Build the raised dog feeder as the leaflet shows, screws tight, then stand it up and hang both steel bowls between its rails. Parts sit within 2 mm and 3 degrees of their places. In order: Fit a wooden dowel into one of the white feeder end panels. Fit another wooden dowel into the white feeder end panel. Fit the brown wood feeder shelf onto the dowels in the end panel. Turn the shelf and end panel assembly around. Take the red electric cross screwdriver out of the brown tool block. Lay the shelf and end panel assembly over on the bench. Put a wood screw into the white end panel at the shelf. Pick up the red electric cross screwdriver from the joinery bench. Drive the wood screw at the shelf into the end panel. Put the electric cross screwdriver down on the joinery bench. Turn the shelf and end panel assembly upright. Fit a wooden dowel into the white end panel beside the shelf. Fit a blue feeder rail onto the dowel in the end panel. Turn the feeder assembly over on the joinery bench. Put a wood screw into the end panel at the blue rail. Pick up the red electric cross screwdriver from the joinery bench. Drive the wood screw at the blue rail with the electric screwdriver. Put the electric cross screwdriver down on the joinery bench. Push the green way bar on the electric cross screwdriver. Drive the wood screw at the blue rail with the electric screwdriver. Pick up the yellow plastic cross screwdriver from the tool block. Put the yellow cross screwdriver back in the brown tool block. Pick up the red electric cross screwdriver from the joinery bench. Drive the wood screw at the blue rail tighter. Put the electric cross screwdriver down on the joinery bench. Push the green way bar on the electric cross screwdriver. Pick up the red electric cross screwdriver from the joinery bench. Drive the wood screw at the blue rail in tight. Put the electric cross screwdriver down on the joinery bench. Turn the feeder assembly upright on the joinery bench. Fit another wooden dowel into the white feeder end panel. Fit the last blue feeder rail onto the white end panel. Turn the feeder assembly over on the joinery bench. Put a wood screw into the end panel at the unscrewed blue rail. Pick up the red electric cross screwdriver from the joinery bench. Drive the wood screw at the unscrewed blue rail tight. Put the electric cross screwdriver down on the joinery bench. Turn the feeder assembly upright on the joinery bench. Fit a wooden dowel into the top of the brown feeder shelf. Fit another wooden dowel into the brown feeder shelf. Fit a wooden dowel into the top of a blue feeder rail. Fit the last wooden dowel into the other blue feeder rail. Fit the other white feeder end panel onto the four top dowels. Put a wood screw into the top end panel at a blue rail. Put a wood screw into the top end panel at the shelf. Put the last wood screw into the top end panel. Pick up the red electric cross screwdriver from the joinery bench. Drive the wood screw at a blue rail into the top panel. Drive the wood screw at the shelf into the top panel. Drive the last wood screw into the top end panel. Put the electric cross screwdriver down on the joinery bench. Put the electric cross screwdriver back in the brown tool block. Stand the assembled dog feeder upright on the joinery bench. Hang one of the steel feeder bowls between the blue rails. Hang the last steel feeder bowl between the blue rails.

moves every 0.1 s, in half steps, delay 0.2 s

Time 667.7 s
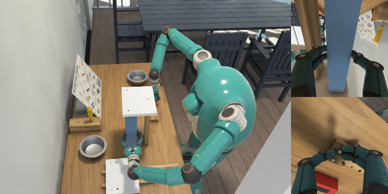C543 R521813581500600500566500424010t500486629i512513631m488513630e544704632 L488778472489499599401502489053t500534645i512464647m488464646e555741393

Ri500495500m500496500
Rt500499500i500500501m500498500
Rt500500499i500499499
Rt500501498m500500499
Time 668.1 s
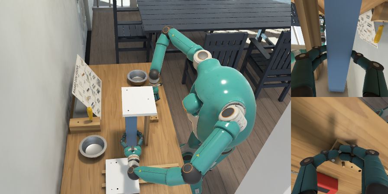C543 R521813581500600500566500424000t500490629i512508631m488507630e544704632 L488778472489499599401502489053t500534645i512464647m488464646e555741393

hold
Rt500503499i500498499m500499499
Rm500499500
hold
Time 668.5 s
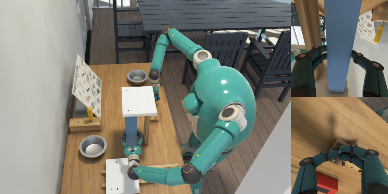C543 R521813581500600500566500424000t500490628i512508630m488506629e544704632 L488778472489499599401502489053t500534645i512464647m488464646e555741393

Ri500497500
hold
hold
L500502500
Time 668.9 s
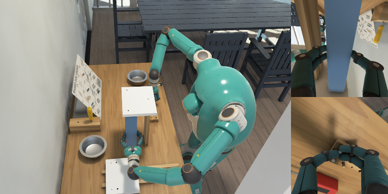C543 R521813581500600500566500424000t500491628i512508630m488505629e544704632 L488778472489499599401502489053t500534645i512464647m488464646e555741393

R498500501
R498498501
R500494500
R500490500t500501500i500498499
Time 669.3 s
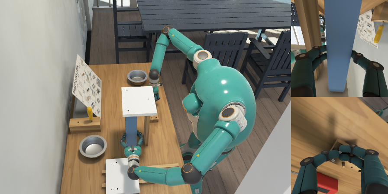C543 R521813581500600500566500424000t500491628i512508630m488505629e544704632 L488778472489499599401502489053t500534645i512464647m488464646e555741393

R500488500
R500488500
R499490498
hold
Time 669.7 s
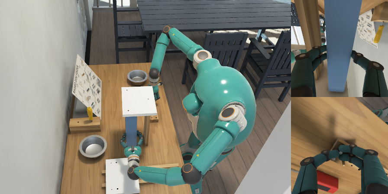C543 R521811581500600500565500424000t500491629i512507630m488505629e545703632 L488778472489499599401502489053t500534645i512464647m488464646e555741393

hold
hold
hold
hold
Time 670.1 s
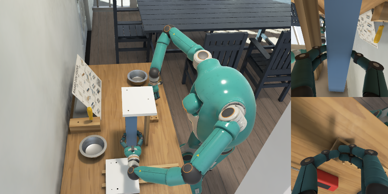C543 R521810581500600500566500424000t500491629i512506630m488505629e545702632 L488778472489499599401502489053t500534645i512464647m488464646e555741393

R500502500
R500504500
R500508500
R500510500
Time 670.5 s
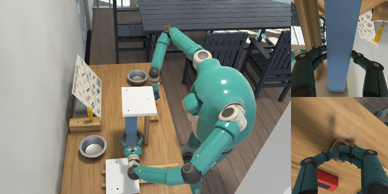C543 R521810581500600500566500424000t500491629i512506630m488505629e545702632 L488778472489499599401502489053t500534645i512464647m488464646e555741393

R502510499
hold
R500504500
hold
